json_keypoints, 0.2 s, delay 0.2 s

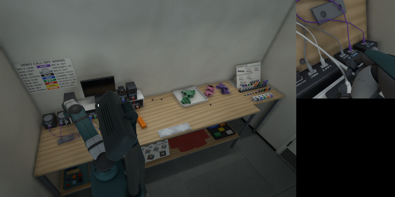R 280 -711 180, -41 -64 -65, 85 -1 -52, 9, tips 17 29 107, 18 63 108, 7 44 69. Base. Camera 5 494 1282, -27 -70 -66, -94 34 3
{"arm": {"points": [328.6, -634.0, 258.0, 267.1, -710.4, 187.4, 292.0, -710.7, 172.0], "thumb": [17.1, 29.2, 106.5], "index": [18.3, 63.3, 107.7], "middle": [6.7, 43.7, 69.4]}, "base": [0.0, 0.0, 0.000]}

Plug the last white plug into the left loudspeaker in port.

{"arm": {"points": [331.9, -629.7, 262.3, 266.6, -706.4, 194.1, 299.8, -706.5, 173.7], "thumb": [17.1, 23.2, 107.3], "index": [17.5, 71.2, 107.6], "middle": [5.7, 43.7, 74.6]}}
